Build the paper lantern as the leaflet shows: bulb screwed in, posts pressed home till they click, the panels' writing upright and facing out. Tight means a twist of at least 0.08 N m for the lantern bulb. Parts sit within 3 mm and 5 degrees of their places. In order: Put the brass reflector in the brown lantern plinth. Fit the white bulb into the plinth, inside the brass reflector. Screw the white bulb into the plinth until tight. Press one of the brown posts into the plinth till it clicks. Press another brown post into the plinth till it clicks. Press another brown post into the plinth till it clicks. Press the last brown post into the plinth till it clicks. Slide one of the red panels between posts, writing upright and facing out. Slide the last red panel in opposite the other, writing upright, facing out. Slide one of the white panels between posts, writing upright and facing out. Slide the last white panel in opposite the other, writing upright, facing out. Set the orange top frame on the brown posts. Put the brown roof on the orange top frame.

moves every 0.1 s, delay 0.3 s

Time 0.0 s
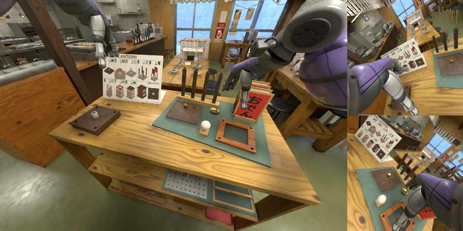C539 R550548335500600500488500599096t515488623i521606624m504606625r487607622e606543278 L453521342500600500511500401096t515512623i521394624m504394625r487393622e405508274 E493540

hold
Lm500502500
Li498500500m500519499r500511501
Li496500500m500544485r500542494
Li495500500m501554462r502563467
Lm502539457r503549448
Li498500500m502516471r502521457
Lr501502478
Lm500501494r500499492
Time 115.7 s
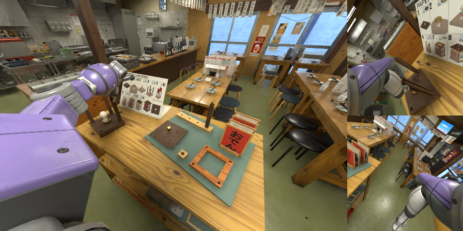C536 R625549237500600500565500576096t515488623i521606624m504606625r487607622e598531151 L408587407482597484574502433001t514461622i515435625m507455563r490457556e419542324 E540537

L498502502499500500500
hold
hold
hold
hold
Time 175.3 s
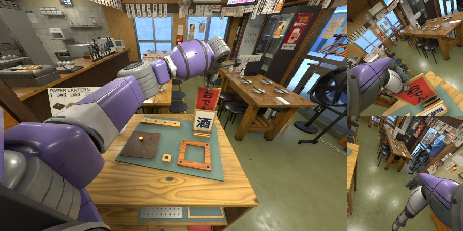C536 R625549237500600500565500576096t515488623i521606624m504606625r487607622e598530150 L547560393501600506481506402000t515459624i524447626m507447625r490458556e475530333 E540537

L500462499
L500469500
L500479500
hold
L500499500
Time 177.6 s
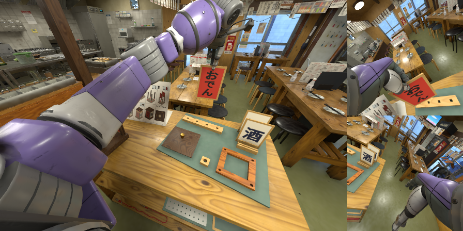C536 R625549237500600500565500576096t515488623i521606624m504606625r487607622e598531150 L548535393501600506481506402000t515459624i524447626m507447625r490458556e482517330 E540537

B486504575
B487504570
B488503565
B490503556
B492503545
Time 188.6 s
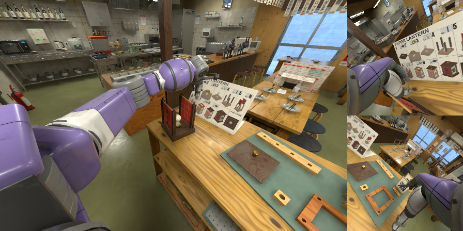C536 R625549237500600500565500576096t515488623i521606624m504606625r487607622e598530150 L535579403501600505480505402014t515468624i524438625m506439625r490460566e467540334 E540537

B510491453
B511489445
B513487436
B514486431
B516484423
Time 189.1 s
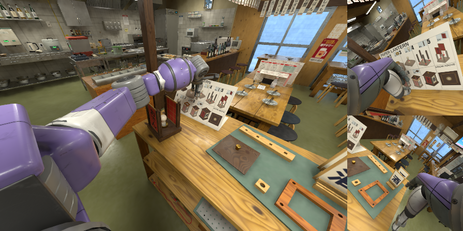C536 R625549237500600500565500576096t515488623i521606624m504606625r487607622e598530150 L535579403501600505480505402014t515468624i524438625m506439625r490460566e467540334 E540537

B516484421
L500500500 B516483417
B516483418
B516483418
B516484421
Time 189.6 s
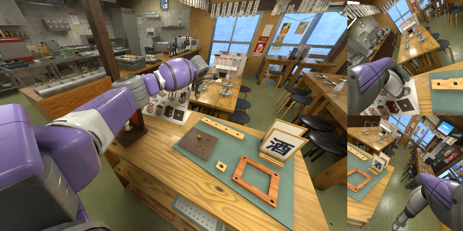C536 R625549237500600500565500576096t515488623i521606624m504606625r487607622e598530150 L535579403501600505480505402014t515468624i524438625m506439625r490460566e467540334 E540537

B516485423
B514486430
B513487435
B511489445
B510491452
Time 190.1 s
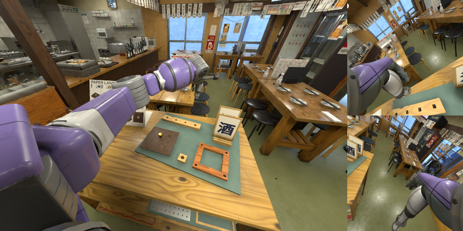C536 R625549237500600500565500576096t515488623i521606624m504606625r487607622e598530150 L535579403501600505480505402014t515468624i524438625m506439625r490460566e467540334 E540537

B508493462
B506495473
B503497484
hold
hold
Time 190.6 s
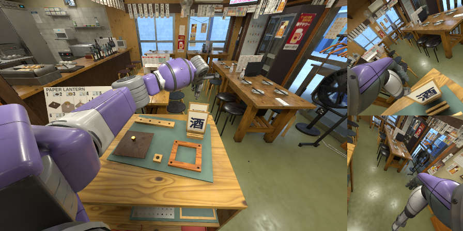C536 R625549237500600500565500576096t515488623i521606624m504606625r487607622e598530151 L535579403501600505480505402014t515468624i524438625m506439625r490460566e465540334 E540537

hold
hold
hold
hold
hold
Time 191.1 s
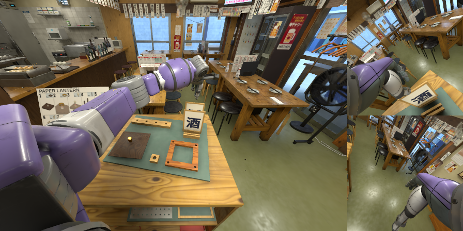C536 R625549237500600500565500576096t515488623i521606624m504606625r487607622e598530150 L535579403501600505480505402014t515468624i524438625m506439625r490460566e467540334 E540537

L498505501
L497510501
L497512501
L497511501500499500500
L498507501
hold
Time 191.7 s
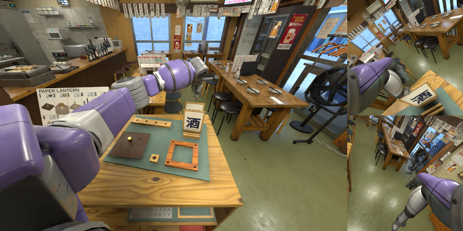C536 R625549237500600500565500576096t515488623i521606624m504606625r487607622e598530150 L534581403501600505480505402014t515468624i524438625m506439625r490460566e466542334 E540537

hold
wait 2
L500509500501500499500
L500518500501501499500
L499521500
L500515500
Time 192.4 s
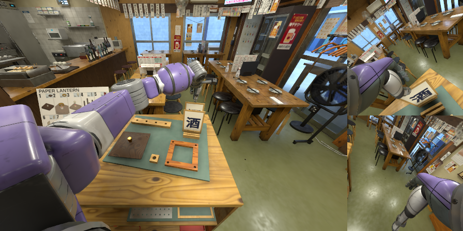C536 R625549237500600500565500576096t515488623i521606624m504606625r487607622e598530150 L534584404501600505481505402014t515468624i524438625m506439625r490460566e466542334 E540537

L500509500
hold
hold
hold
hold
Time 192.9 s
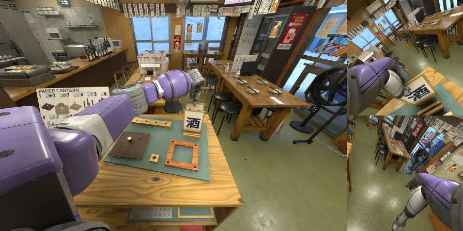C536 R625549237500600500565500576096t515488623i521606624m504606625r487607622e598530150 L533592404502600506480506402014t515468624i524438625m506439625r490460566e465546333 E540537

Lt500496500i500505500m500505500
hold
Lt500496500i500506500m500505500
Lt500497500i500506500m500505500
Lt500497500i500506500m500505500
Lt500497500m500505500
Lt501490497i499505498m499504498r500500499
L500501500t504470486i496514493m498512492r500500497
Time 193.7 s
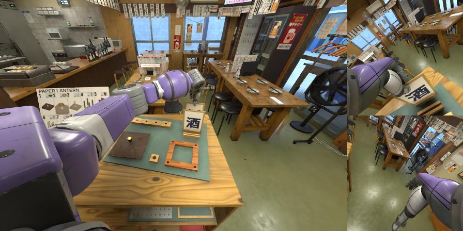C536 R625549237500600500565500576096t515488623i521606624m504606625r487607622e598530150 L533592404502600506480506402003t515463624i524446626m507446625r490460566e465546334 E540537

Lt507455471i494522487m498520485
Lt508453467i494524486m499522484r500500497
Li494525485m500523484r500500497
L500494500r500500497
L500484500r500500497
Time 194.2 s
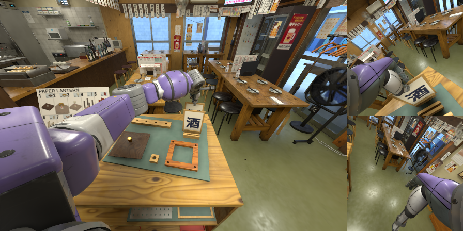C536 R625549237500600500565500576096t515488623i521606624m504606625r487607622e598530150 L533592404502600506480506402000t515461624i523448625m504448624r490460564e465546333 E540537

L500472500r500500497
L500464499
L500459499i493526485r500499498e501480502
L500459500e503479502
L499462499500501500500e502481502
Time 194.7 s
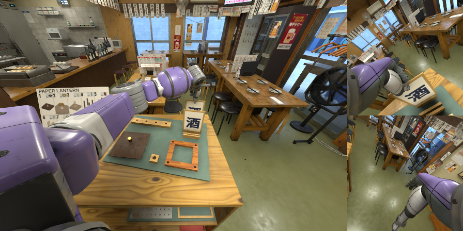C536 R625549237500600500565500576096t515488623i521606624m504606625r487607622e598530150 L533584404502600506480507402000t515460623i523448625m506448624r490460559e465542334 E540537

L499467496500504501500r500499499
L497466492500508500500
L495461486500513500500
L493455482500515500500r500499499
L493454478500516500500
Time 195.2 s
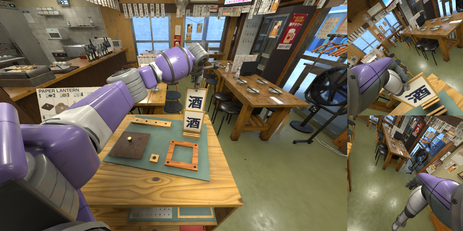C536 R625549237500600500565500576096t515488623i521606624m504606625r487607622e598530150 L533564403502600506477507403000t515460623i524448625m506448624r490458557e464534335 E540537

L492456476500515500500
L491462477499514500500
L492472479499512500500
L493485481500509500500e485495498
L495500486500507500500e487500499
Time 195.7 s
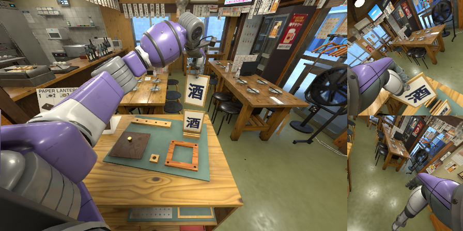C536 R625549237500600500565500576096t515488623i521606624m504606625r487607622e598530150 L530544393503600507454507412000t515460623i524448625m506448624r490457556e457528335 E540537

L497512492499506500500e488505499
L499516496499505500500
L500510499
L500502500
hold
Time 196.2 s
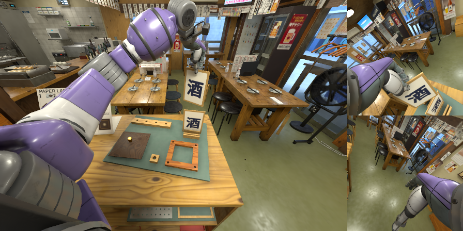C536 R626549237500600500565500576096t515488623i521606624m504606625r487607622e598530150 L527538385504600506440507420000t515460623i524448625m506448624r490457556e450527334 E540537

hold
B499501501
B497504502
B494509504
B490514505
B487519507
